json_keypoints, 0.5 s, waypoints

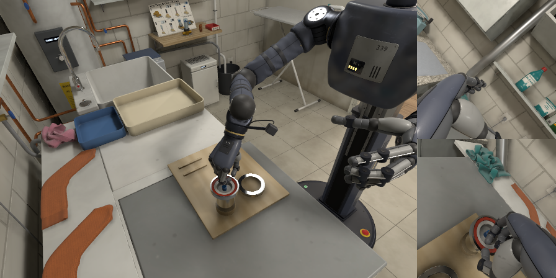R 620 -43 117, -5 2 -100, 95 31 -4, 1, tips 17 33 107, 18 56 108, 6 43 68, -10 41 60, -21 40 54. L 571 212 418, 72 -70 -2, -70 -72 -4, 96, tips 15 12 123, 21 -106 124, 4 -106 125, -13 -107 122, -28 -104 102. Base. Camera 904 351 684, -38 -67 -64, -84 54 -8
{"right": {"points": [626.4, -45.7, 236.7, 610.4, -46.8, 117.3, 630.6, -40.1, 116.4], "thumb": [17.5, 33.4, 106.9], "index": [18.5, 56.2, 108.1], "middle": [6.5, 43.3, 68.2], "ring": [-9.6, 41.2, 60.4], "little": [-21.3, 40.3, 54.2]}, "left": {"points": [485.1, 295.3, 419.5, 530.7, 170.1, 415.1, 611.5, 253.1, 420.1], "thumb": [15.0, 12.0, 123.1], "index": [21.1, -105.7, 124.2], "middle": [3.9, -106.2, 125.3], "ring": [-12.6, -106.9, 121.5], "little": [-28.2, -104.4, 102.2]}, "base": [0.0, 0.0, 0.000]}

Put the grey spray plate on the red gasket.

{"right": {"points": [626.6, -45.7, 249.6, 609.1, -47.3, 130.3, 632.2, -39.7, 129.3], "thumb": [17.5, 32.9, 107.0], "index": [17.9, 61.0, 108.0], "middle": [6.5, 43.3, 73.8], "ring": [-9.5, 39.9, 65.1], "little": [-21.4, 40.3, 57.7]}, "left": {"points": [485.3, 295.2, 419.7, 530.9, 170.0, 415.3, 611.7, 253.0, 420.3]}, "base": [-0.1, 0.0, 0.000]}
